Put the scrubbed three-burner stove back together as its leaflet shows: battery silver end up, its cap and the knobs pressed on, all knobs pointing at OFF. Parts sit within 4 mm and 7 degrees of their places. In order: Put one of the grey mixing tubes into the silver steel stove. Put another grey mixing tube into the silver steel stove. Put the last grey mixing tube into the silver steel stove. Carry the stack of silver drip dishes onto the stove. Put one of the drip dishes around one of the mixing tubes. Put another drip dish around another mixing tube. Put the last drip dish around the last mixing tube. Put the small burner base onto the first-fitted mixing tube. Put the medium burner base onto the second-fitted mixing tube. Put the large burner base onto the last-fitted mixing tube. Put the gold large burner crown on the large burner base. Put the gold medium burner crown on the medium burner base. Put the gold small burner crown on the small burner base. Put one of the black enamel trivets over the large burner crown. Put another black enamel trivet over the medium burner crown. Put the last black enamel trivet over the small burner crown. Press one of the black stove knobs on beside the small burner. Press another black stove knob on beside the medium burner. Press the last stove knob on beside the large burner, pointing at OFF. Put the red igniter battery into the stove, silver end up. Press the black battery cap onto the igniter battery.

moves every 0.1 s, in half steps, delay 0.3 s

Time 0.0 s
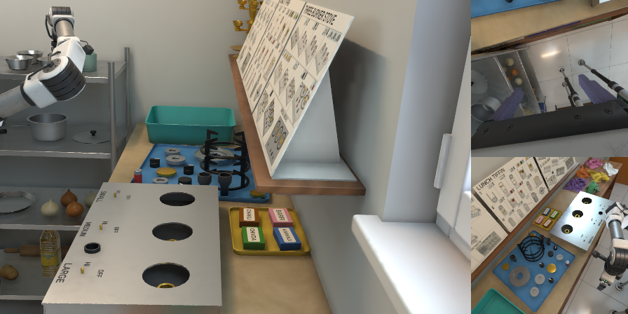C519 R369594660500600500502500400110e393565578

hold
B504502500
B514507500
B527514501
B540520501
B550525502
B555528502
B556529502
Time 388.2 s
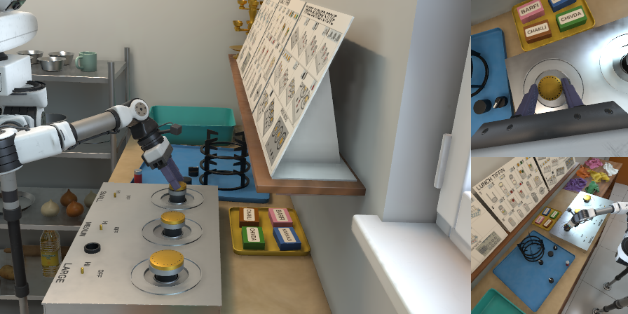C519 R468638584553585497495500400046e373596522

R500504500500500502513
hold
hold
hold
R500482500
R500454502
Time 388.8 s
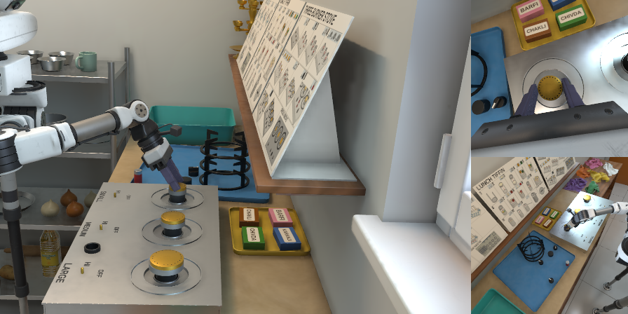C519 R467639584552585497494500400055e374597522

R501424504500504502500e513460507
R502404509501510504500e523444514
R503398521502516509500e541430524
R507400539502520511500
R514422563501522513500
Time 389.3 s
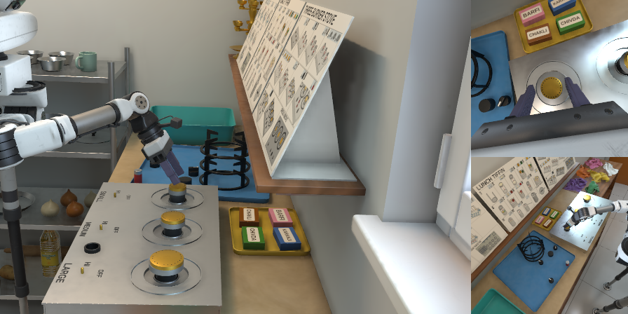C519 R468631584552585496494500400059e374592522

R521454585503524513500
R525482601503524513500
R526496607504524511500
R526502607504524511500
R526502607505526512500
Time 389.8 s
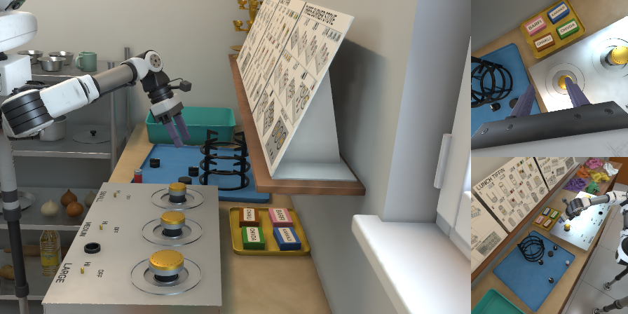C519 R470610596543590490476500403059e391574533

R528502607505524512500
R527502609505524512500
R525500609508524510500
R525500609508524510500
R525500609508524510500
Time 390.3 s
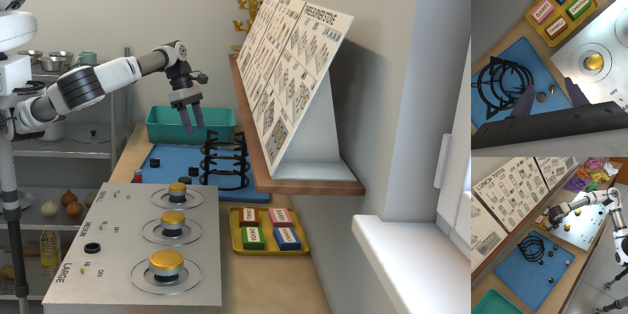C519 R477609624530594485455499410059e414564555

R527502609508524510500
R528506607508522508500
R526514605509518506500
R522526588505512503500
R515540559503508503500
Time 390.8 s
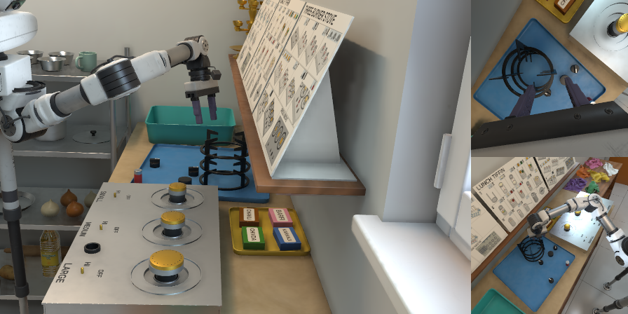C519 R484610651517597485437499422059e430564582

R508538529
R504522509
hold
R500500500
hold
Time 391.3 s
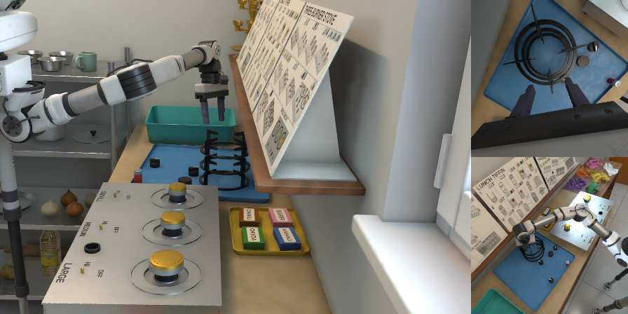C519 R489617670511599487429499430059e436569600

R503514497500500500463
R506538491500500498500
R507552487
R507550489
R505534495
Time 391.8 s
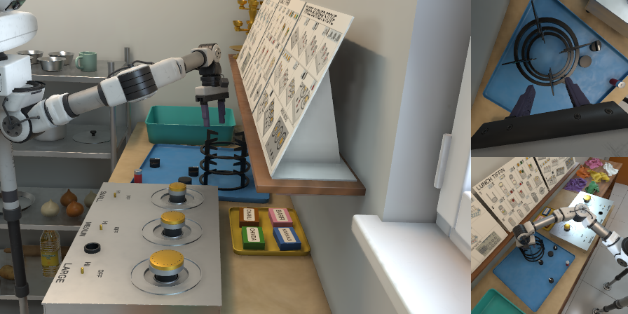C519 R489619670512599488429500429059e437570600

hold
R500504500
hold
hold
hold
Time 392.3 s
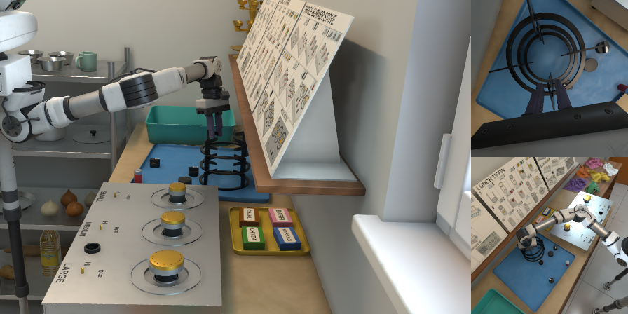C519 R490628668513598488429500429022e438574597

hold
R500500500500500500478
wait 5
R496486493
R488464481
R479444458
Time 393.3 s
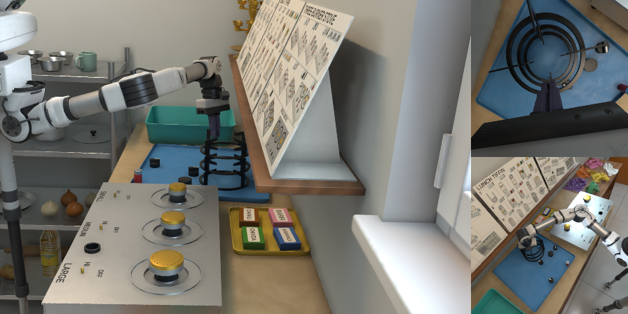C519 R490628668513598488429500429003e438574597

R469436431
R470448409
R473466397498500500500e462486409
R479484390
R481496389
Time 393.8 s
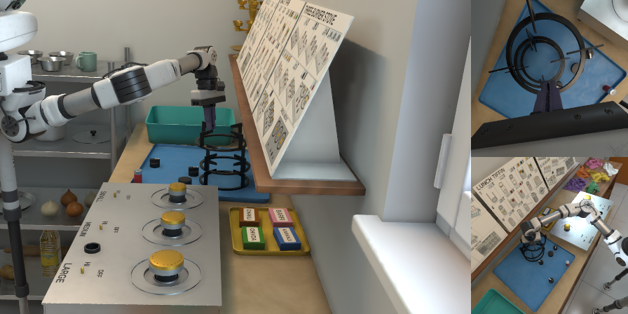C519 R485617658513599488429501429003e434569589

R484504387
R486506388500498500500
R486506386
R486504386
R486506388498500500500
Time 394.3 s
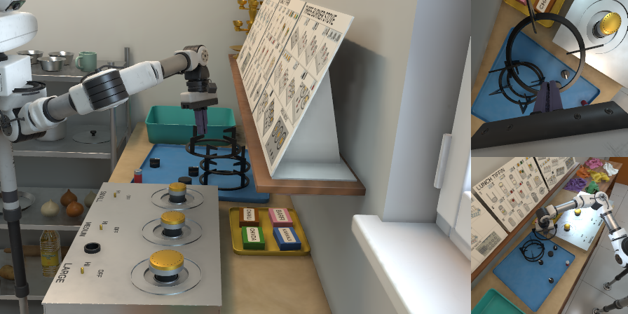C519 R480615630513599488430501429003e424568565

R486506388
R486504388
R486504388
R486504388
R486504388498498500500
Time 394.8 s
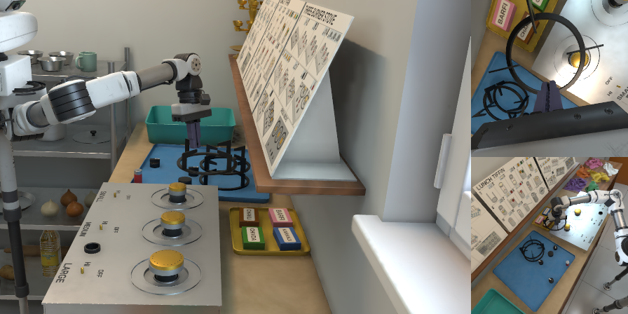C519 R477617602513599489430501428003e408571546

R486504388
R486506388
R488506388
R488506388
R486504388500500500500
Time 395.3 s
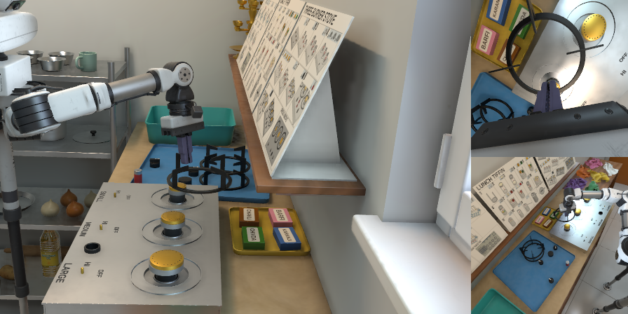C519 R473619573513599489431501427003e392576533

R486504388
R486504388
R486504388498498500500
R486504388
R485504390
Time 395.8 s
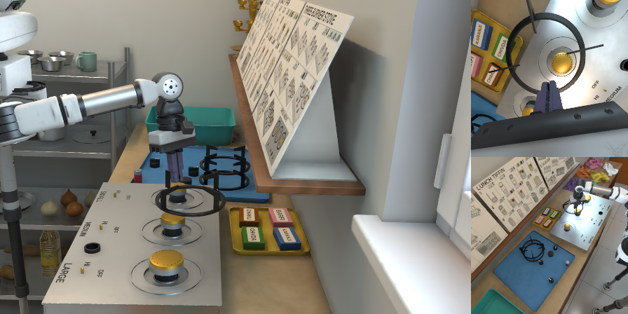C519 R469620544512599490431501427003e378580526

R485506390
R485508390
R485520391
R485536400
R484548420500500498500
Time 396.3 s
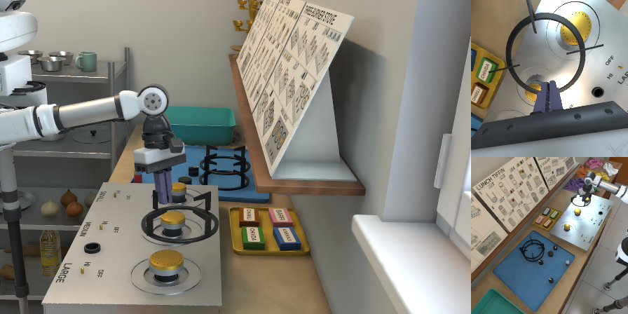C519 R465622516512599490432501426003e370584523

R486552445
R490540471
R496520491498500500500
hold
hold
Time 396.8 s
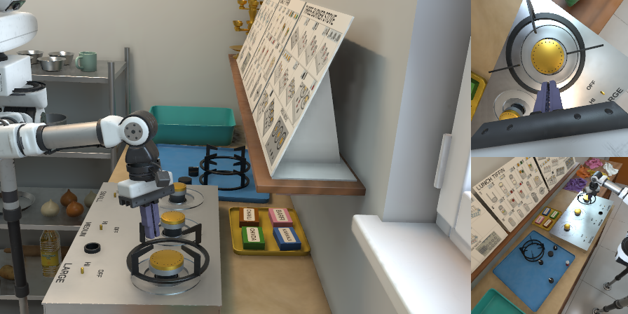C519 R462633496513599490432501426003e367590521

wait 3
R502496500
hold
R500496500
hold
hold
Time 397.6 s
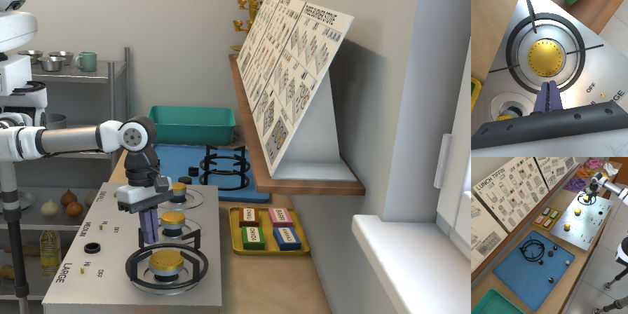C519 R462634495512599490432501426003e367591521

R498512500498500500500
R497526497496502499500
R497530497
R498520500
hold
R500502500
hold
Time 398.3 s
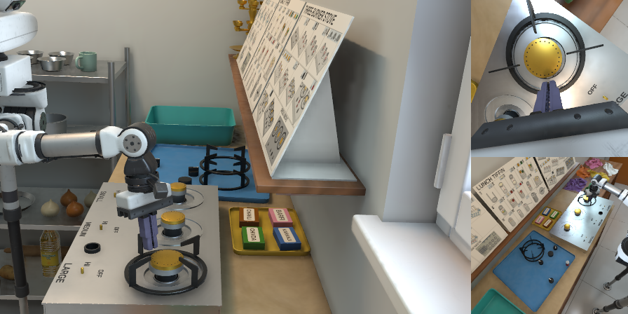C519 R461639495512599488432500427003e366593521

hold
R500502500500500500519
hold
hold
hold
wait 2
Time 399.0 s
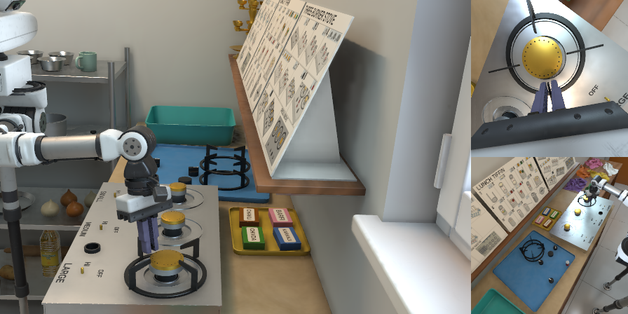C519 R461640495512599488432500427016e366594521

R501484502
R502456507
R507430524
R512422552
R518432580
R520448597501500502500
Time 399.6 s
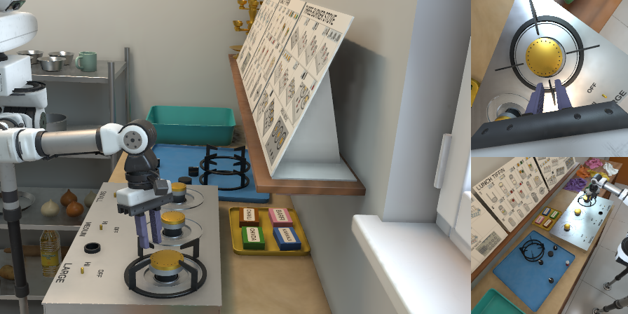C519 R461634496512599488432500427022e366592521

R520468606
R517484611503500503500
R516494615503500503500
R516500615503500503500
R516502615503500503500
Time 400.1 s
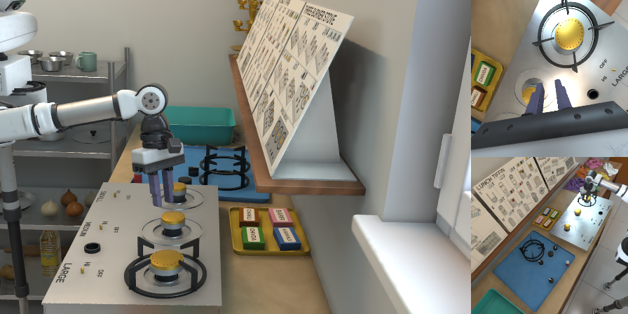C519 R466621518511599488431499427022e370583523

R514502614503500503500
R514500614503502503500
R514500614503502503500
R514500614
R514500614503500503500
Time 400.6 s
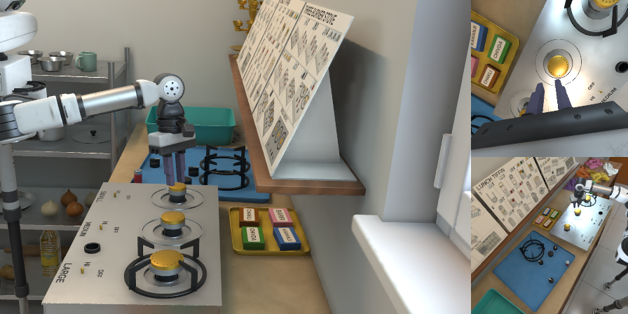C519 R470620547509599491431500427022e378580526

R514500614503500503500
R514502614503500503500
R511502616503500503500
R509500615503500503500
R509500615503502503500
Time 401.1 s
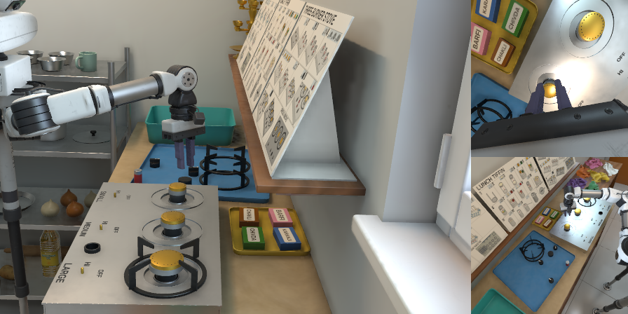C519 R473620576507600493431499428022e392577532

R510500613
R510500613504500501500
R509500615503500503500
R509500615503500503500
R509500615503500503500
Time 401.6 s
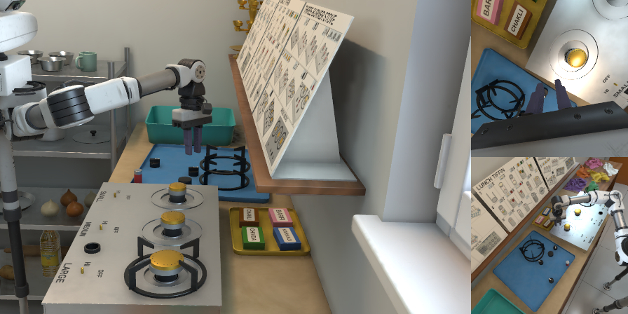C519 R476621605504600495430499429022e408574544

R509500615
R509500615504502501500
R512506614504502501500
R519512611503500503500
R528524607
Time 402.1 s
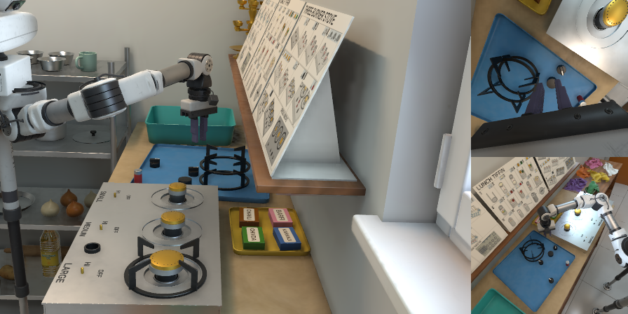C519 R478621635502600497430499429022e423572561

R538534600502500500500
R540538584
R539538561502500500500
R530528538
R517514516
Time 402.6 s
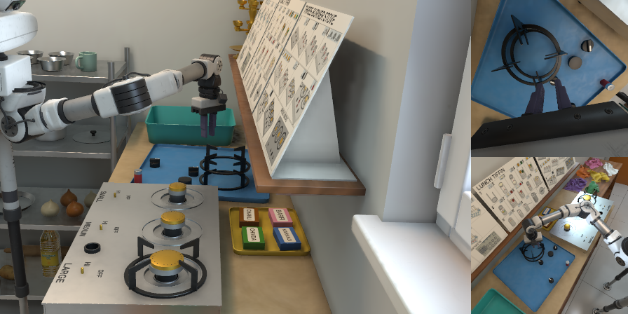C519 R485626662500600499429499429022e435575584

hold
R500500498
hold
hold
R500526500500502500500
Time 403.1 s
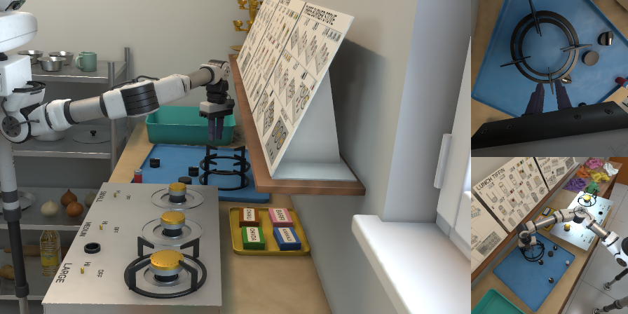C519 R490631669500600499429499429022e439579595

R500550500
R500560500
R500546500502500500500
R498524500
hold
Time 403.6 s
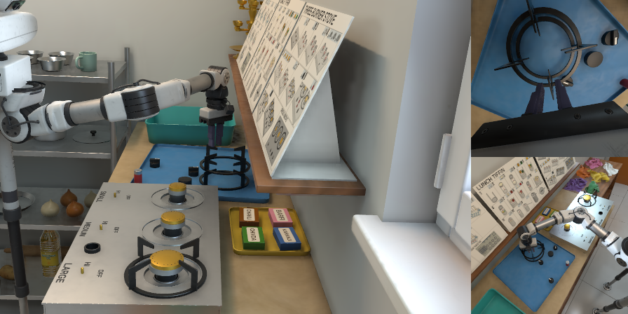C519 R490637669500600499429500430022e440581594

R500502500
hold
hold
hold
R500498500500500500478
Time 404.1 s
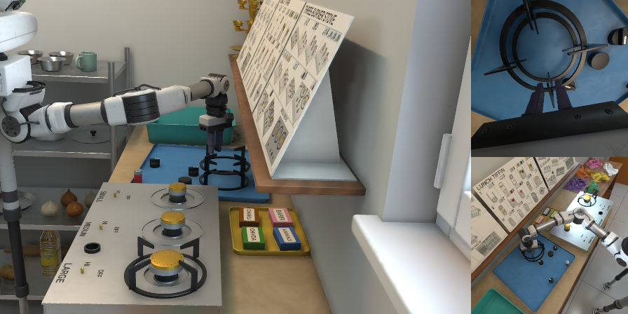C519 R490642669500600500429500430022e440584593

hold
hold
hold
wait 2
R499484498
R498456493
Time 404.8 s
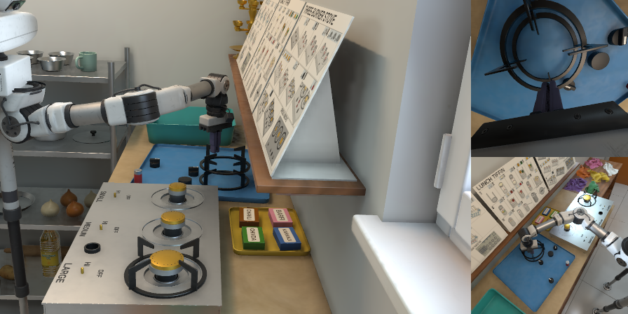C519 R490642669500600500429500430004e440584593

R492432473
R481426442
R473442413
R469464398498498500500
R466482391498498500500
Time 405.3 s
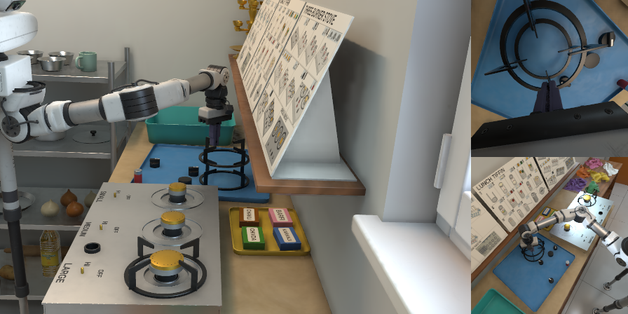C519 R489633665500600500429500430003e439581591

R467490389
R467492389
R467494389
R467494389500498500500
R467494389
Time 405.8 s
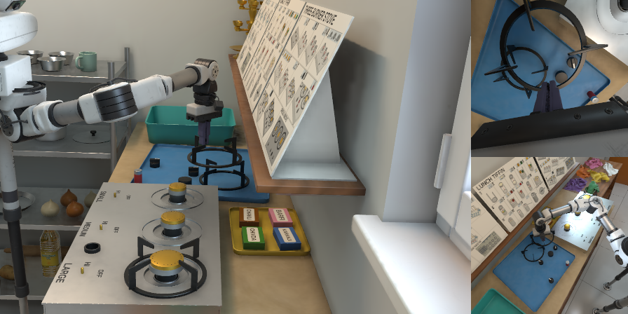C519 R480626639500600500429500429003e429576568

R469494388
R471494388
R471494388498498501500
R473492389
R475492389
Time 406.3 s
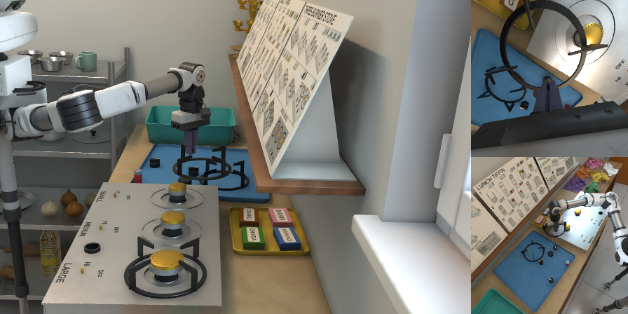C519 R472624611500600501430501429003e413577547

R476494387
R476494387
R476492387500498500500
R476496387
R477502388e436508474
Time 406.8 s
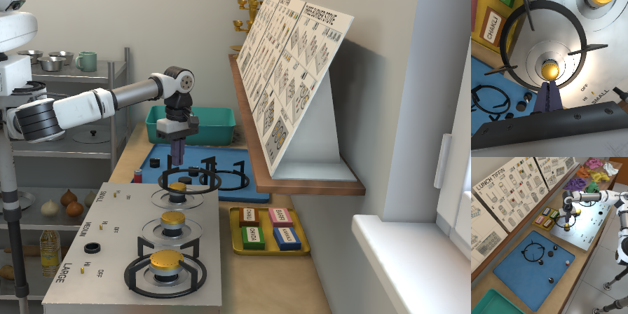C519 R465623583500600501431500428003e394580532

R480516393498500500500e436488483
R485534400e444492487
R489546417e460508488
R494552441
R498540467
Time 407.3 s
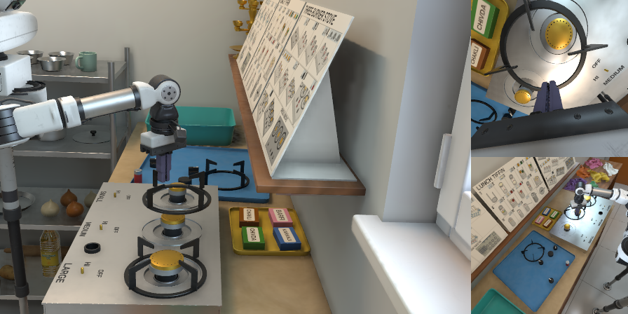C519 R460625554499600501432500427003e377582525

R499520487
R500504498
hold
hold
R502510500
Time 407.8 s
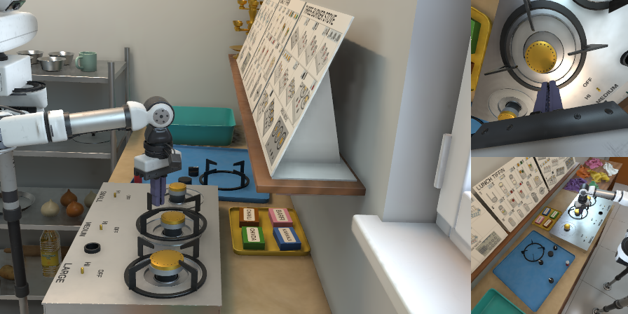C519 R458634544499600501432500427003e371585523

R504524501499498498500
R504528501
R502520500
R500508500
hold
hold
